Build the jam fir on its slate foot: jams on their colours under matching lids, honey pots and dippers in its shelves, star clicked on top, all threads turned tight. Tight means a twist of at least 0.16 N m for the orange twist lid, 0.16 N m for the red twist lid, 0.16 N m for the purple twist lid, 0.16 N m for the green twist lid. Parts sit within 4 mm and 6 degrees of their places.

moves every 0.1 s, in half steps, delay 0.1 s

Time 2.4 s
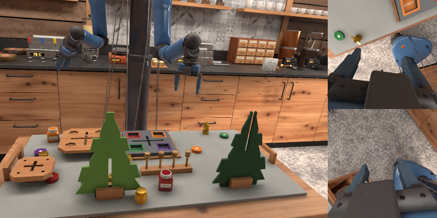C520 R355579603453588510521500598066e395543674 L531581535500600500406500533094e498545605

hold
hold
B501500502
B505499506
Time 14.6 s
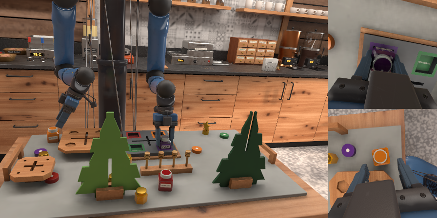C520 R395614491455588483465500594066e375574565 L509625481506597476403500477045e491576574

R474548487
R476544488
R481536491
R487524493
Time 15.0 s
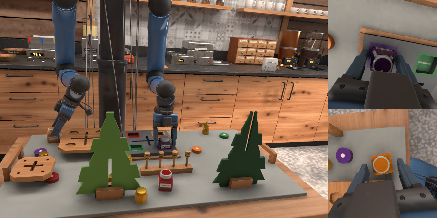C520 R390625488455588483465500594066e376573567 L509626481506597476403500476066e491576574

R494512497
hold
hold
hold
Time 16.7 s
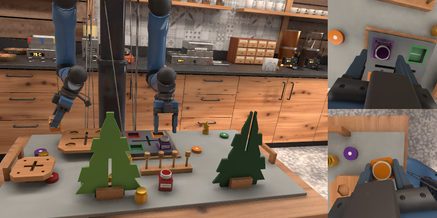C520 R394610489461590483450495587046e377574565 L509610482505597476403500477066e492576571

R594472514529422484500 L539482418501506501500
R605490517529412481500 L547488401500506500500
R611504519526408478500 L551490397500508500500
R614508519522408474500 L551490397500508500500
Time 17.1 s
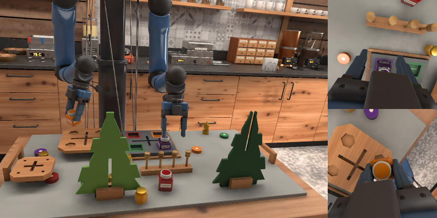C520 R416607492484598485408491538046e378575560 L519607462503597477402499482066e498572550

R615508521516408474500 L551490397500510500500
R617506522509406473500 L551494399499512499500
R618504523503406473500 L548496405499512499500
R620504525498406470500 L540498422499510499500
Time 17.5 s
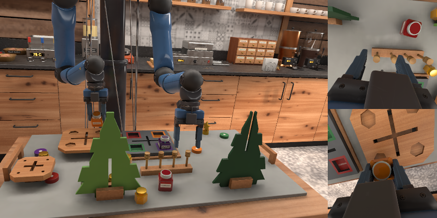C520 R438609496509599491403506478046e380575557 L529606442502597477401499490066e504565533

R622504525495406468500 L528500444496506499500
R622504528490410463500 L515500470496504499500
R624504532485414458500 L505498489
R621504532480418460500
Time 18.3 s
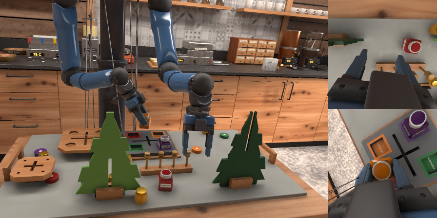C520 R490611508551586510499513401046e392576546 L534606432501597475400500494066e509557522

R568520518480464503500
R544528514487476502500
R519532507494488500500
R503526503
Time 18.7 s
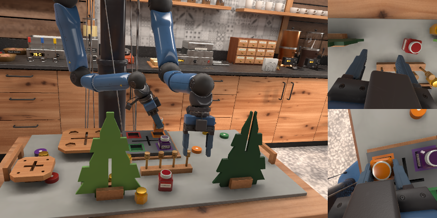C520 R503617511547588512523500403046e404574540 L534606432501597475400500494066e509557522

hold
R499502499
hold
hold
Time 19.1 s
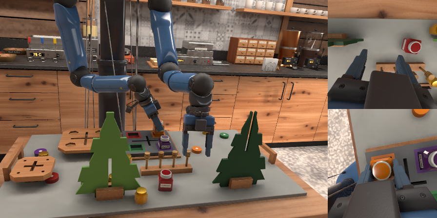C520 R503619511547588512523500403046e404574540 L534606432501597475400500494066e509557522

R500504500499500501500
R501510499
R501516499
R500518500
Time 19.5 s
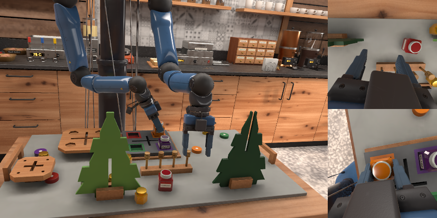C520 R503621511546588511523500403046e405573540 L534606432501597475400500494066e509557522

R499518501
R499514501
R499508501
hold
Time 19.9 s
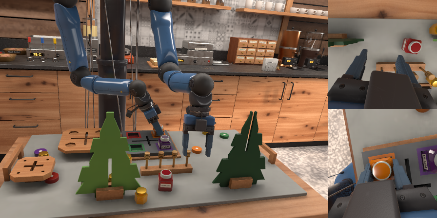C520 R503624511546588511523500403046e404573540 L534606432501597475400500494066e509557522

hold
R500502500500500500512 L474502495
L445504492
L416504487
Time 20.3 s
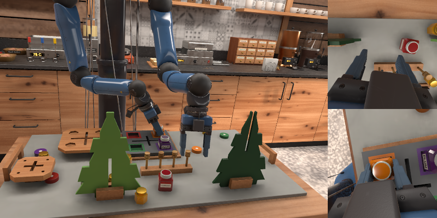C520 R503624511546588511523500403046e404574540 L530606431501597475400500494066e508557522

L403506483
L417512483
L443518488
L471526490
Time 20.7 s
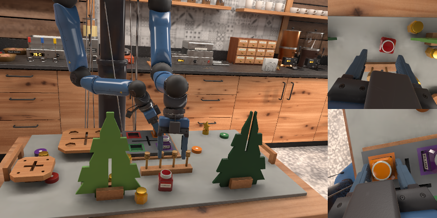C520 R503625511546588511523500403058e404574540 L511609427502597475400500494066e499558521

R500496500 L493532490
R490482499 L500522494
R481466496
R476454494
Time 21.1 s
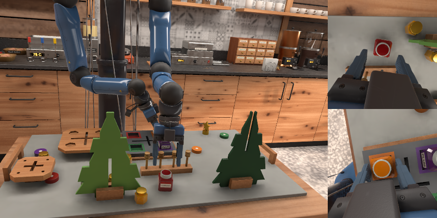C520 R501621510546588511523500403058e403574541 L510614426501597475400500494066e499557520

R471450492500502500500
R466458487503510500500
R464470480508520500500
R468482478510522498500
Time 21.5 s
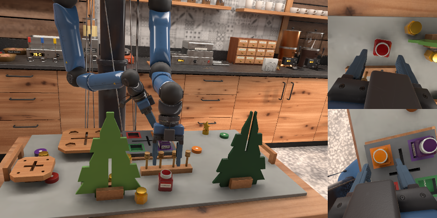C520 R494612507548587510515503401058e398575542 L510613426501597475400500494066e499557520

R474494481507520498500
R486498489504512498500
hold
hold
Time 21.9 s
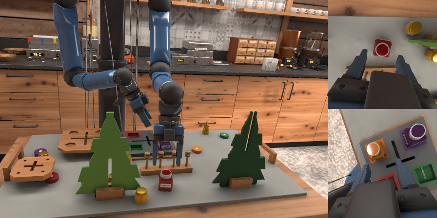C520 R490611505549587508506506400058e396575543 L510613426501597475400500494066e499557520

hold
hold
L500522494
L500544489
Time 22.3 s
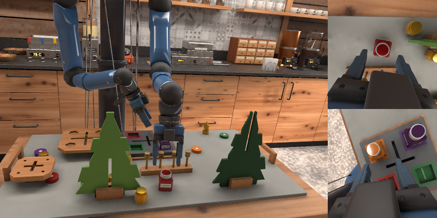C520 R490611505549587508506506400058e396575543 L510615425501597475400500494066e499557519

L501552487
L502550486500498500500
L502540489
L501528493
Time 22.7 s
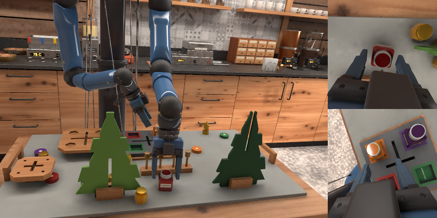C520 R490611505549587508506506400058e396575543 L510625423502597475400500493066e499554516

L500514497
hold
hold
hold
hold
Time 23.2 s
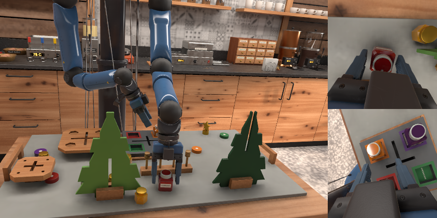C520 R490611505549587508506506400058e396575543 L510628422502597475400500493066e499552514

L500500500500500500460
L500500500500500500460
L499498501500500500460
hold
L500500500500500500460
L500500500500500500460
L500500500500500500490
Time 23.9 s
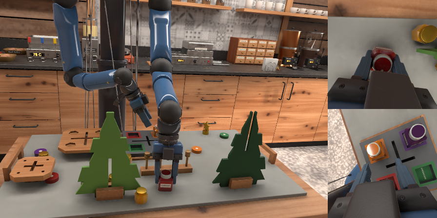C520 R490611505549587508506506400058e396575543 L510628422502597475400500493046e499552514

L500500500500500500490
R490502488506510503500 L500488500500500500490
R472504468514530508500 L501466501
R452504443524552512500 L497442500500498500500
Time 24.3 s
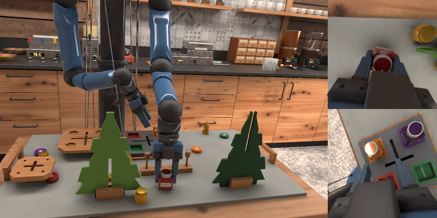C520 R488611501548588508496511401058e396575543 L510625422501597475400500493045e499553515

R435506423533572517500 L490426502500494503500
R425506410536586523500 L473416511499482507500
R422506405536592526500 L451412525498468514500
R422504402535594524500 L439424547498464514500
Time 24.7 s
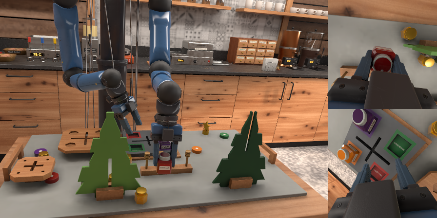C520 R472613482538592505438530428058e397574537 L505607425500597474402494480045e497557519

R421504403532594525500 L440444573499470510500
R419504405526594525500 L443470592499480504500
R419502405523596525500 L452494603500490500500
R419500405520598522500 L458512609503496497500
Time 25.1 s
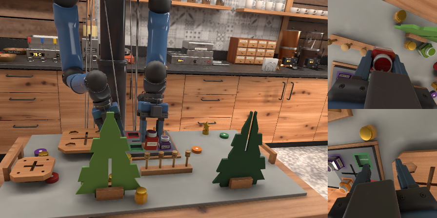C520 R455614461524597504403524495058e400572526 L493600443500596473407490464045e492567536

R419500405518598522500 L461520609504500496500
R418498406513600521500 L462522610503502494500
R417496405511600521500 L464522611503504494500
R418496409506596520500 L464522611503506494500
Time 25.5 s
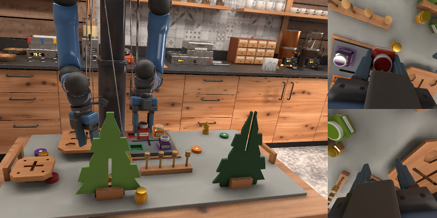C520 R437614440511599503425506566058e401567512 L485604467504597474406495465045e490574557

R423496416502590518500 L464524611503506494500
R436496431500574514500 L466524611503508494500
R455496452497554509500 L468524610503512497500
R474498472497532506500 L470528598503512497500
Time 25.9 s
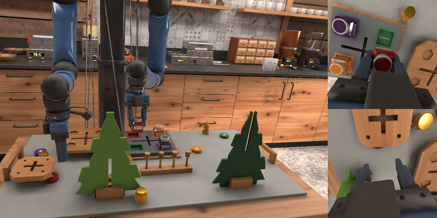C520 R424613426502600501467500595058e401562503 L478609488506597475405499470045e491576574

R488498489 L477538580503510497500
L487542551501508499500
L494542524
L497530506
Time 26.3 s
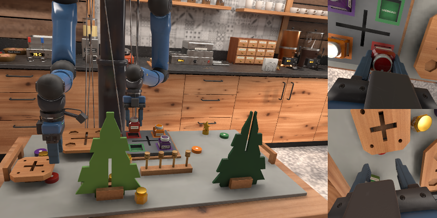C520 R421613424500600500477500597058e400560500 L474617503506597476403501477045e497574590

R501500499500500500500 L500514500
R500500500
hold
hold
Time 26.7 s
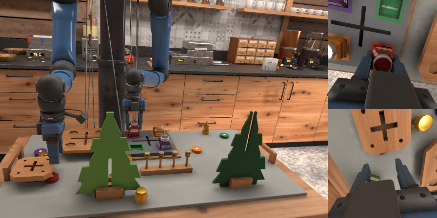C520 R421613424500600500477500597058e400560500 L474620503506597476403500477045e498574592

hold
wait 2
R501500501
hold
hold
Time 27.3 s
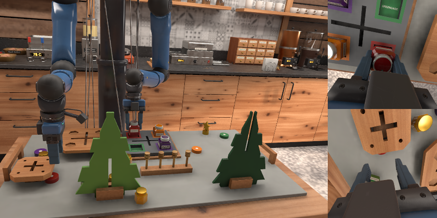C520 R422613424500600500477500597058e400560500 L474620503506597476403500477045e498574592

hold
L500504500
L500510500501500501500
L500516500
L500520500
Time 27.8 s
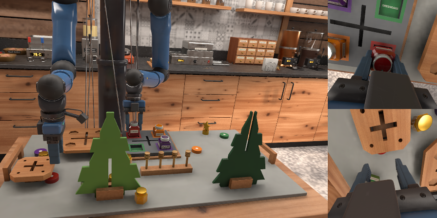C520 R422613424500600500477500597058e400560500 L474622503506597477403500477045e498574592

L500520503
L500514503
L500506500
hold
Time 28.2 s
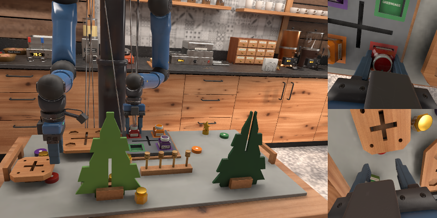C520 R422613424500600500477500597058e400560500 L474625503506597477403500477045e498574592

hold
R499516499 L500502500500500500517
R499532499
R499534501
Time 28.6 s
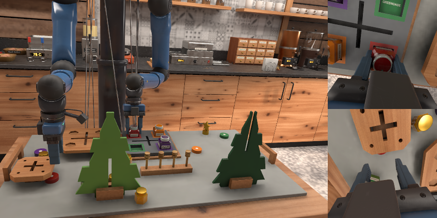C520 R421615424500600500477500597058e400560501 L474625503506597476403500477045e498574592

R500528500
R500516500
hold
hold
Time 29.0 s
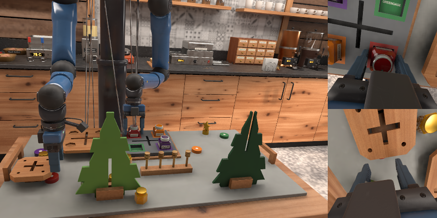C520 R421620424500600500477500597058e400560501 L474626503506597476403500477062e498574592

hold
hold
R500518500
R500538500
R500546500
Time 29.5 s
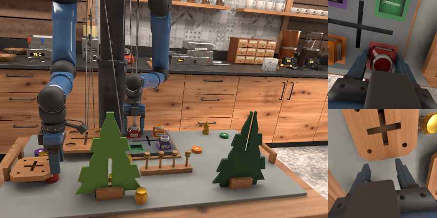C520 R421624424500600500477500597058e400560501 L474626503506597476403500477062e498574592

R500542500
R500534500
R499524501
R490512499
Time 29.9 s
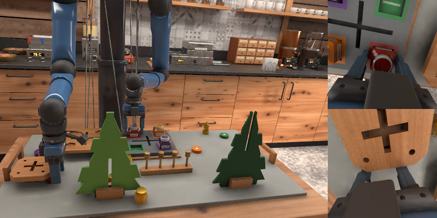C520 R421632424500600500477500597058e400560500 L474626503506597476403500477062e498574592

R484504496
R483500495
R486500498
hold
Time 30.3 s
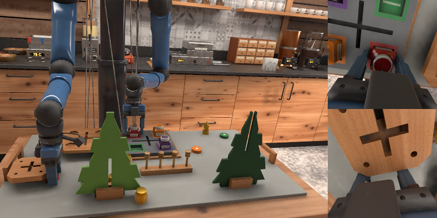C520 R418633423500600500477500597058e399560499 L474626503506597476403500477062e498574592

R497500500
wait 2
R500498500500500500460
R500498500500500500460
R500500500500500500460
R500500500
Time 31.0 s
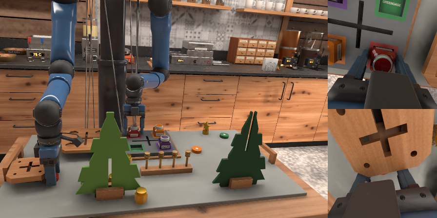C520 R418633423500600500477500597057e399560499 L474626503506597476403500477062e498574592

R500500500500500500460
R497500500500500500490
R506492503500500500490 L499486504
R520482505500500500490 L497464509
